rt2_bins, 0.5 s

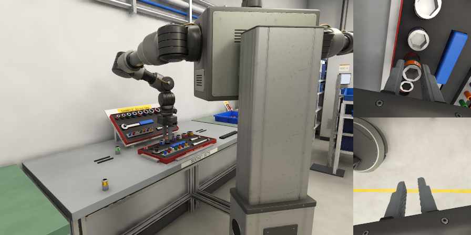R 395 -415 1062, 0 0 -100, 79 -61 0, 21. L 466 247 937, 0 0 -100, -78 -62 0, 28. Base. Camera -654 363 1255, 97 -15 -18, -15 -99 -2

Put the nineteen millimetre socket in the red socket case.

0 128 128 128 128 128 128 207 128 128 126 128 128 128 216 128 128 128
